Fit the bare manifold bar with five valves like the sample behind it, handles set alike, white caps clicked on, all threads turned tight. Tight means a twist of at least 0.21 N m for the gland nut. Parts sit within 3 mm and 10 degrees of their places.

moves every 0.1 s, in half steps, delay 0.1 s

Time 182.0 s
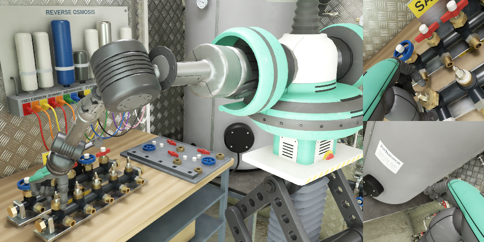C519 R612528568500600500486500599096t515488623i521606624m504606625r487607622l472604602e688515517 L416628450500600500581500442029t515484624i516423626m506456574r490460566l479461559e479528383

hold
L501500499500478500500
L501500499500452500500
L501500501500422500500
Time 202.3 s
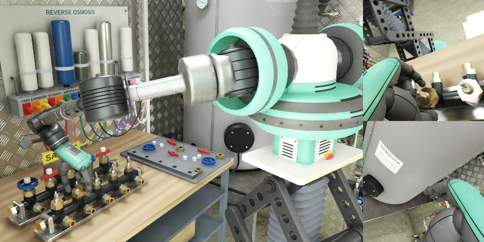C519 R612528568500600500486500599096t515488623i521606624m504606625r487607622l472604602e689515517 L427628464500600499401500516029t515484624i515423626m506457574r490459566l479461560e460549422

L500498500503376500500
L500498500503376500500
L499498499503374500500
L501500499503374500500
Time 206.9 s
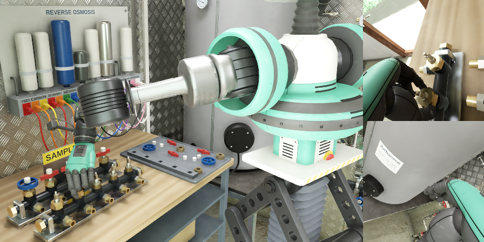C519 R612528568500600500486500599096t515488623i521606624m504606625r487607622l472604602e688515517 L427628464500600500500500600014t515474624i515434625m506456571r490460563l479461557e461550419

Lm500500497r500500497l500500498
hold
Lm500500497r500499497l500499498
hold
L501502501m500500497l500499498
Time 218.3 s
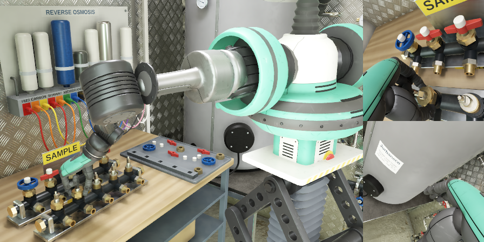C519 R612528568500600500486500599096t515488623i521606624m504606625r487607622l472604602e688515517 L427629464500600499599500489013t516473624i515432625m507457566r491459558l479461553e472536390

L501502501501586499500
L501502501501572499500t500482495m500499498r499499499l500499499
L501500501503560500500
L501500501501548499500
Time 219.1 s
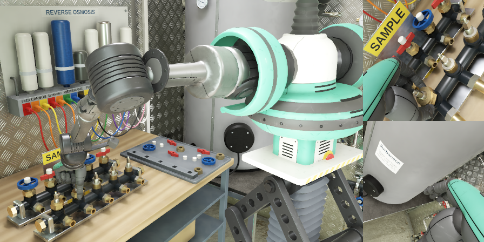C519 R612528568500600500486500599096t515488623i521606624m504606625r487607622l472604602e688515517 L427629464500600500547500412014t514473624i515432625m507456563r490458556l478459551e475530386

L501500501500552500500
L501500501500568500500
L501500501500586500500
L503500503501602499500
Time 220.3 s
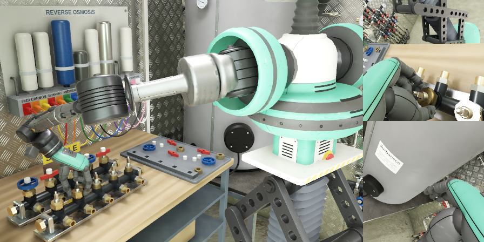C519 R612528568500600500486500599096t515488623i521606624m504606625r487607622l472604602e688515517 L427629464500600501400500494015t515474625i515434625m507456563r490458556l478459551e461548418

L501500499499600501500
L500498500499574501500e497492517
L501498501499540501500t500479494i503517495m500499500r500499499l500499500
hold
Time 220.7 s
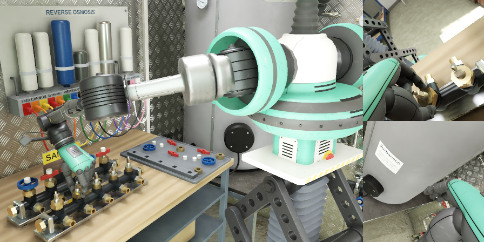C519 R612528568500600500486500599096t515488623i521606624m504606625r487607622l472604602e688515517 L427629464501600501420500559015t516474625i515434625m507456563r490458556l478459551e459548426

L500500500
hold
Lt500488497i502510497
Lt500499500i500501500
Lt500501500i500499500
Lt500502500i500499500
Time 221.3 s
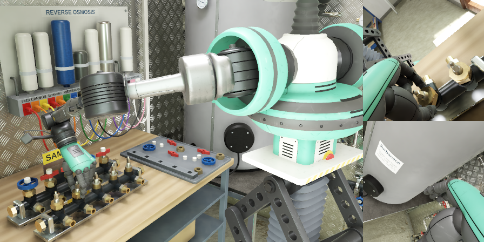C519 R612528568500600500486500599096t515488623i521606624m504606625r487607622l472604602e688515517 L427629464500600500423500564017t516475625i516432625m507455563r490457556l478458551e459548426

Lt500502500i500498500
Lt500502500i500498500
Lt500507500i500493500m500501504r500501502l500501501
Lt499507500i500493500m500501506r500502506l500500503
L500498500m500500506r500501505l500501504
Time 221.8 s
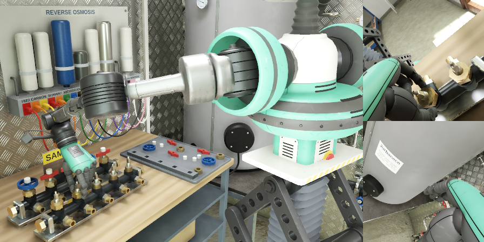C519 R612528568500600500486500599096t515488623i521606624m504606625r487607622l472604602e688515517 L427629464500600500423500564025t516481625i516427625m507456565r490458557l478459552e459548426

Lm500500506r500501503l501502506
Lm500501505r500500502
Lm499501504r500500502
Lr500500502l500500502
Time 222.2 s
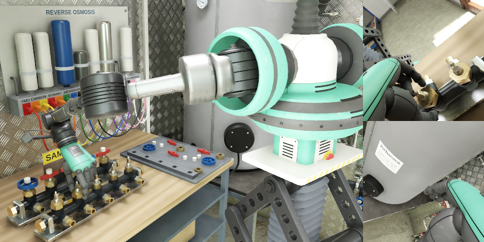C519 R612528568500600500486500599096t515488623i521606624m504606625r487607622l472604602e688515517 L427629464500600500423500564029t515484625i515423625m507456572r490459562l478461558e459548426

Lm500500501r500500502
Lt500499500r500500502
L500498500r500500502
L500496500500486500500
L500494500500458500500r500501501l501500500
L500494500500426500500
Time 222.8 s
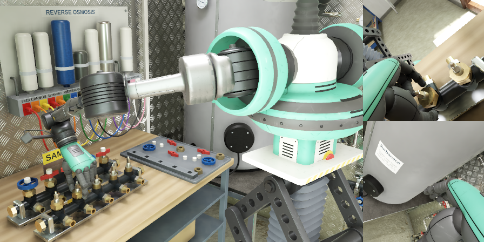C519 R612528568500600500486500599096t515488623i521606624m504606625r487607622l472604602e688515517 L427629464500600500421500562029t515484625i515423625m506457574r490459565l478461559e459548426

L500496500500402500500
L500498500500386500500
L499500499500380500500
L499500499501380501500e518476418
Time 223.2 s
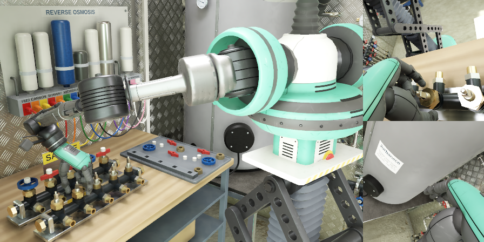C519 R612528568500600500486500599096t515488623i521606624m504606625r487607622l472604602e688515517 L427628464500600500400500504029t515484625i515423625m506457574r490460566l479461559e460548420

L500500500503380500500
L501498499503380500500
L501500499501380499500
L501498499501380501500
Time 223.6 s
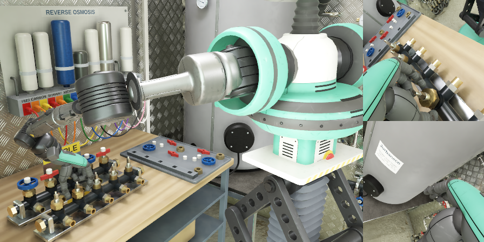C519 R612528568500600500486500599096t515488623i521606624m504606625r487607622l472604602e689515517 L427628464500600499431499428029t515484625i515423625m506457574r490460566l479461559e465543403

L501500499501382501500
L501500499501394501500
L503500500501414501500
L501498501501432501500
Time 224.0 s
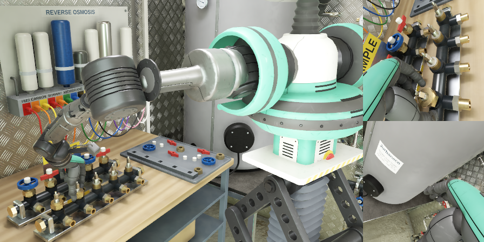C519 R612528568500600500486500599096t515488623i521606624m504606625r487607622l472604602e688515517 L427628464500600499504499400029t515484625i515423625m506457574r490460566l479461559e473534389

L501498501501446501500e509480492
L501498501501454501500
L501500501500458500500
L500500500500460500500
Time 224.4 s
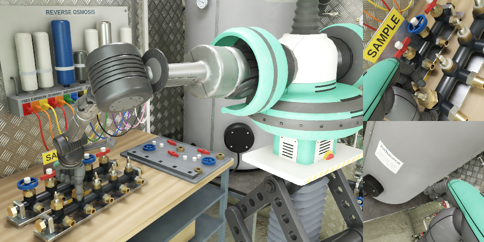C519 R612528568500600500486500599096t515488623i521606624m504606625r487607622l472604602e688515517 L427628464500600500544500410029t515484625i515423625m506457574r490460566l479461559e475530387

L500500500500460500500
L500500500500452500500
L500500500500444500500
L500500500500430500500m500500501
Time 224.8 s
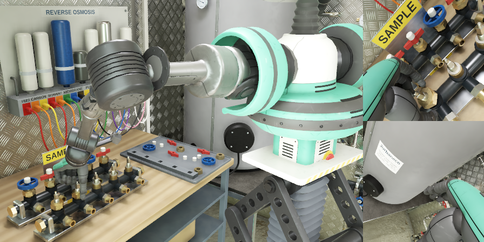C519 R612528568500600500486500599096t515488623i521606624m504606625r487607622l472604602e688515517 L427628464500600499568499427029t515484625i515423625m506456574r490460566l479461559e476529386

L500500500500408500500
L499500501499388501500
L499498501499380501500
L500498500499378501500m500500499
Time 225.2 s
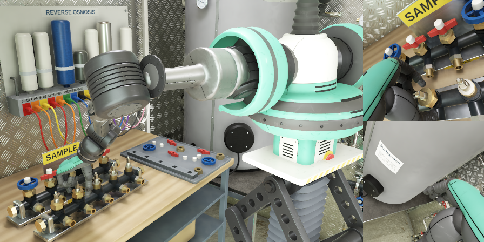C519 R612528568500600500486500599096t515488623i521606624m504606625r487607622l472604602e688515517 L427628464501600500598499478029t515484625i515423625m506456575r490460566l479461559e473534389

L501500499499378501500
L503502500497378500500
L501500501499380499500m499500500e467540586
L501498501497388497500
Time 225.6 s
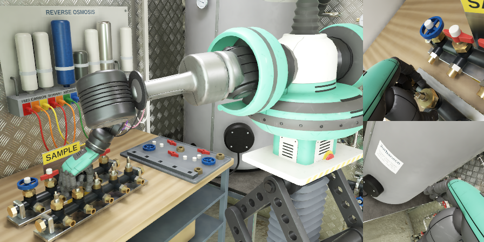C519 R612528568500600500486500599096t515488623i521606624m504606625r487607622l472604602e688515517 L427628464499600501581500559029t515484625i515423625m506456574r490460566l479461559e465544402

L501496501497402497500
L504500501497428497500
L503500500499462499500
hold
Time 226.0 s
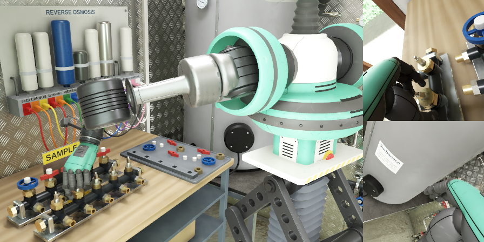C519 R612528568500600500486500599096t515488623i521606624m504606625r487607622l472604602e688515517 L427628464499600500527500596029t515484625i516423625m505456575r490460566l479461559e462549415

Lm501500499
hold
L501502501t499494500i499505500m501500500
hold
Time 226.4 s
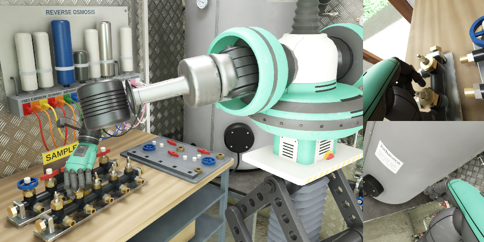C519 R612528568500600500486500599096t515488623i521606624m504606625r487607622l472604602e689515517 L427628464500600500521500598029t515484625i516423625m506456574r490460566l479461559e462550416

L501502499t500494500i500505500
L500502497t500495500i500505500
L501504499t500495500i500505500
L500504500t500494500i500505500
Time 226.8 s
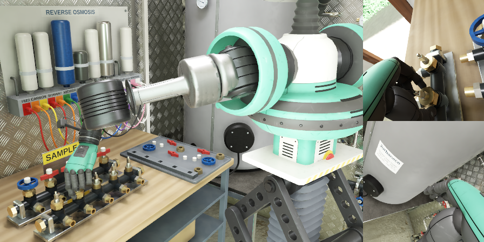C519 R612528568500600500486500599096t515488623i521606624m504606625r487607622l472604602e688515517 L427628464500600500521500598020t515477625i515429625m507456574r490460566l479461559e462550416

L500504500t500498499i500501499
Lt500492498i501508498m499500499r500500499l500500499
Lt501484495i502515496m500500497r500500497l500500497
L500502500t502479494i503520494
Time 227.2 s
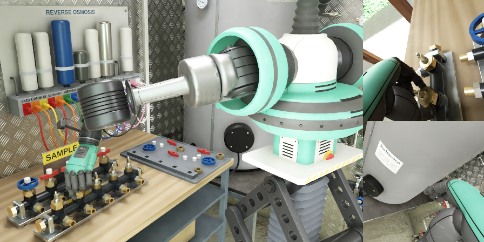C519 R612528568500600500486500599096t515488623i521606624m504606625r487607622l472604602e688515517 L427629464500600500521500598016t515474625i515431625m506456574r490460566l479461559e462550416

L500502500500514500500m500500497r500500497l501500497
L500500500500542500500m500500497r500500497
L499502499500574500500m500500497r500500497l501499498
L499502499500600500500m500500497r500500497l500500498
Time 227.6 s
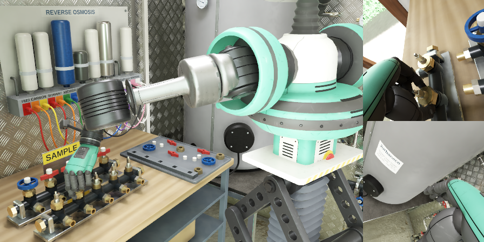C519 R612528568500600500486500599096t515488623i521606624m504606625r487607622l472604602e688515517 L427629464500600500528500596014t515473624i515432625m507456571r490460562l479461556e462549414

L499502499500614500500
L499502499500620500500m500500497r500499497l500500498
L499502501501622499500
L499502501501622499500m500500497l500499498
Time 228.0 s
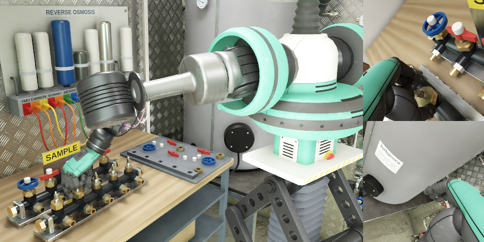C519 R612528568500600500486500599096t515488623i521606624m504606625r487607622l472604602e688515517 L427629464500600500589500546014t515473624i515432625m507456567r490460559l479460553e466543401

L500502503501620499500
L501502501501620499500m500499498r499499499l500499499e537462449
L501502501501610499500
L501502501503590500500
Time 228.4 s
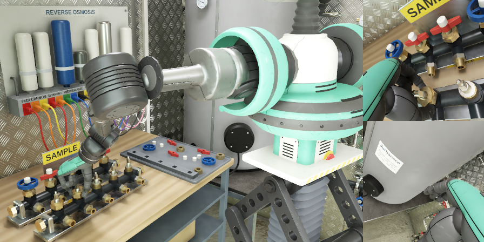C519 R612528568500600500486500599096t515488623i521606624m504606625r487607622l472604602e688515517 L427629464500600499593499464014t515473624i515432625m507456563r490459557l478459551e474533388

L501502501503572500500r500498499l500499500
L501502501501556499500
L500502503501544499500
L500502503500538500500
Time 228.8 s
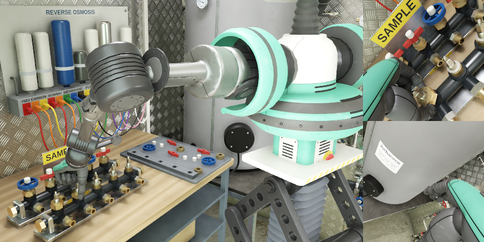C519 R612528568500600500486500599096t515488623i521606624m504606625r487607622l472604602e688515517 L427629464500600500561500421014t514473624i515432625m507455563r490457556l478458551e475529387

L501500501500536500500
L501502501500538497500
L501502501500546497500
L503502503501556499500
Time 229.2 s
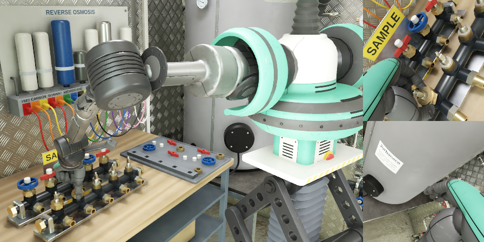C519 R612528568500600500486500599096t515488623i521606624m504606625r487607622l472604602e688515517 L427629464500600500539500408014t515473624i515432625m507455563r490457556l478458551e475530388

L503502503500572500500
L504502504500594500500
L504502504500612500500
L504500504500620497500
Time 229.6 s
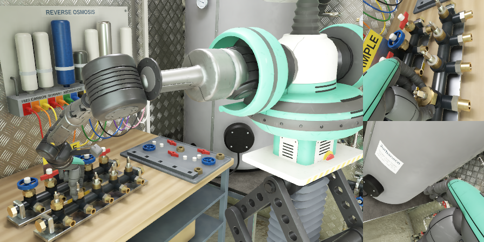C519 R612528568500600500486500599096t515488623i521606624m504606625r487607622l472604602e688515517 L427629464499600500491500400014t514473624i515432625m507455563r490457556l478458551e472536391

L504500501499622499500e457546585
L504500501499622499500
L504500501497624500500
L506502500497622500500
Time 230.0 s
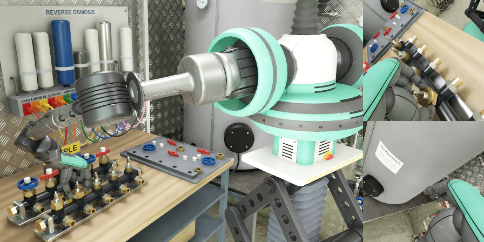C519 R611528568500600500486500599096t515488623i521606624m504606625r487607622l472604602e688515517 L427629464499600501420500440015t516474625i515433625m507455563r490457556l478458551e464545406

L504500499497622500500
L503500497497622500500
L501500499497614500500e493500552
L501500499496598501500
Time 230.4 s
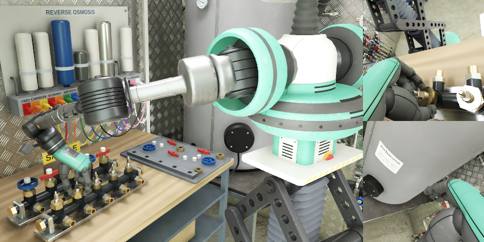C519 R612528568500600500486500599096t515488623i521606624m504606625r487607622l472604602e688515517 L427630464500600502402500520015t517474625i515434625m507455563r490457556l478458551e460549422

L501500499496568501500t498479494i503517495
L500500497497534500500
hold
L500500497499502501500
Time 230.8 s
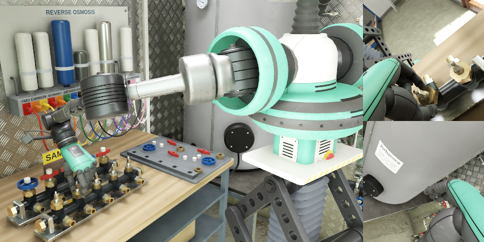C519 R612528568500600500486500599096t515488623i521606624m504606625r487607622l472604602e689515517 L427630464500600501423500564015t518474625i515434625m507455563r490457556l478458551e459549426

hold
Lt496479494i503518495
hold
Lt498489498i502509498
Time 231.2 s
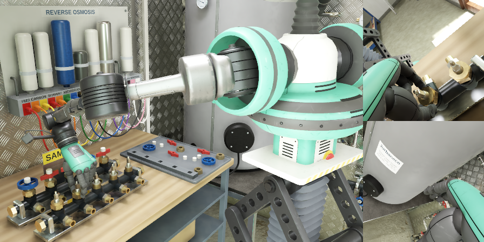C519 R612528568500600500486500599096t515488623i521606624m504606625r487607622l472604602e689515517 L427630464500600500424500565015t517474625i515433625m507455563r490457556l478458551e459549426

Lt501500500i500500499
Lt501501500i500499500
Lt501501500i500498500
Lt500501500i500498500
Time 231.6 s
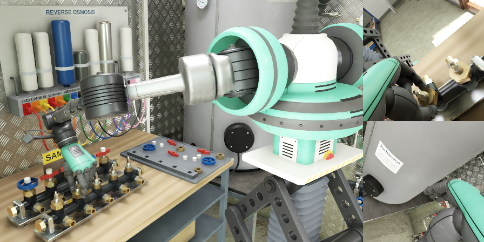C519 R612528568500600500486500599096t515488623i521606624m504606625r487607622l472604602e688515517 L427630464500600500424500565018t518477625i515432625m507455563r490457556l478458551e459549426

Lt500502500i500497500
Lt499509499i500492500m500501504r500502504l501502502
Lt498508499m500501506r500501504l500501503
Lt498505499i500495500m500500506r500502507l501502505
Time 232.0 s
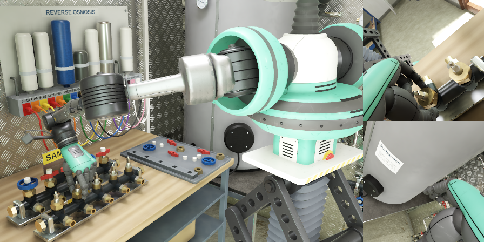C519 R612528568500600500486500599096t515488623i521606624m504606625r487607622l472604602e689515517 L427630464500600500424500565027t517482625i515426625m507456565r490458558l478459552e459549426

Lm500500506l500501504
Lm500500505r500499503
Lr500500502l500500502
L500494500500486500500m500500502r500500502
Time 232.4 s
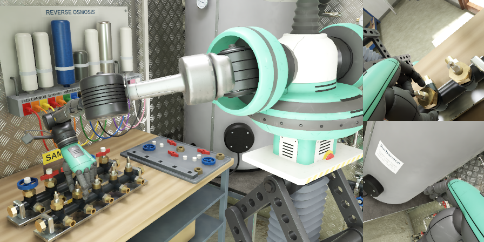C519 R612528568500600500486500599096t515488623i521606624m504606625r487607622l472604602e689515517 L427630464500600500424500565031t516485624i515423625m507456573r490459564l478460557e459549426

L500488500500458500500l501500502
L500476503500450500500r500501501
L504462507500468500500
L514446523500482500500
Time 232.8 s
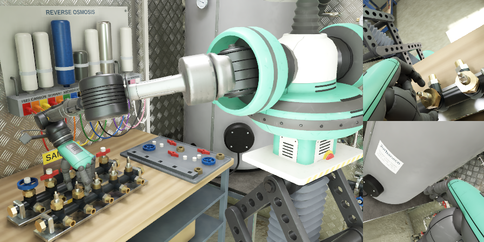C519 R612528568500600500486500599096t515488623i521606624m504606625r487607622l472604602e689515517 L427626464500600500410500544031t516485624i515423625m507456574r490460566l479461559e460548424

L529432544501478499500
L545436571501466499500
L556452591500456500500e496488510
L564474605499450499500e496494521
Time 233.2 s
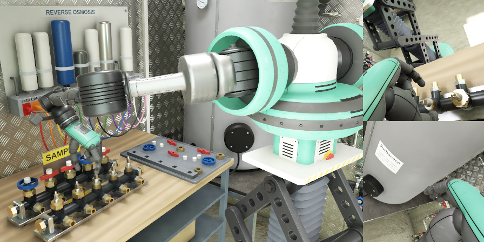C519 R612528568500600500486500599096t515488623i521606624m504606625r487607622l472604602e688515517 L434614475500600500404499527031t516485624i515423625m507456574r490460566l479461559e459545422

L567490611500448500500
L568498615501446499500
L571500615501444499500
L571502615501444499500
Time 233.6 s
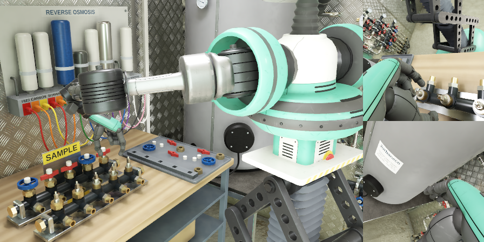C519 R612528568500600500486500599096t515488623i521606624m504606625r487607622l472604602e688515517 L447612497500600499400500490031t516485624i515423625m507456574r490460566l479461559e459545426

L570506614501446501500e500506531
L568514615501446501500e501508535
L568524615501446501500e503510542
L568532612503446500500e504514547
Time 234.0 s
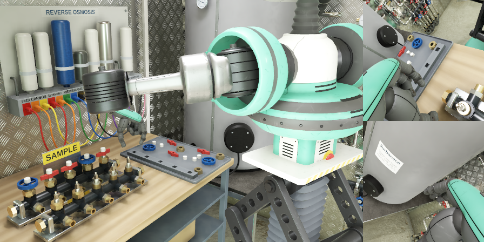C519 R612528568500600500486500599096t515488623i521606624m504606625r487607622l472604602e688515517 L462613520500600499411499454031t516485624i515423625m507456574r490460566l479461559e459547433

L568534612503446500500e507514552
L567536611501446501500e511516559
L567536611503446503500e514510571
L568536612503446503500e519504579
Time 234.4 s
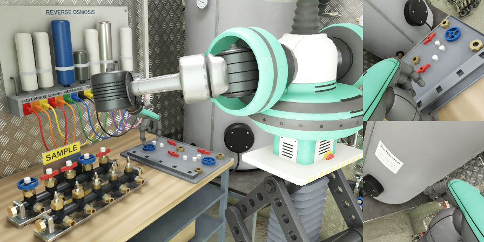C519 R612528568500600500486500599096t515488623i521606624m504606625r487607622l472604602e688515517 L475620543501600498435499424031t516485624i515423625m507456574r490460566l479461559e460550445

L568536612503446503500e526500589
L568536612503448503500e537500598
L566534612503448503500e550500605
L563532607503450503500e560504604
